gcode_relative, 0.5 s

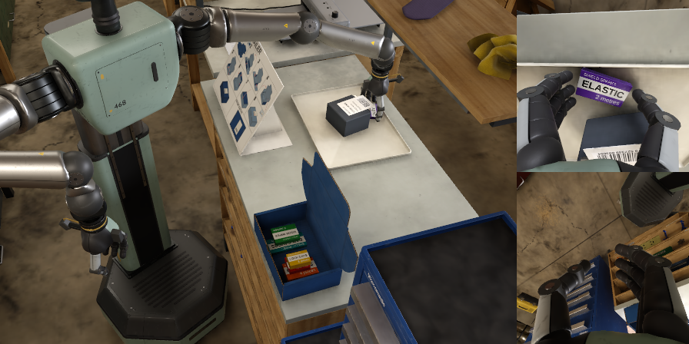R 398 -292 181, 0 1 -100, -58 82 1, 37, tips 0 -28 145, 23 26 146, 0 26 147, -23 27 147. L 348 821 27, -2 2 -100, 85 -52 -3, 88, tips 0 55 145, 23 -52 147, 0 -50 147, -23 -50 147. Base. Camera 1178 -496 1225, -52 46 -72, 67 74 -1

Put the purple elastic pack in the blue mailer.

T1 G91 G1 X0.0 Y0.0 Z0.0 A0.0 B0.0 C0.0 S36.7
T2 G91 G1 X-0.4 Y-0.3 Z-3.1 A0.0 B0.0 C0.0 S64.4
T2 M100 (thumb) 0.0 -6.5 0.1
T2 M100 (index) 0.0 6.3 0.0
T2 M100 (middle) 0.0 5.4 0.0
T2 M100 (ring) 0.0 5.1 0.0
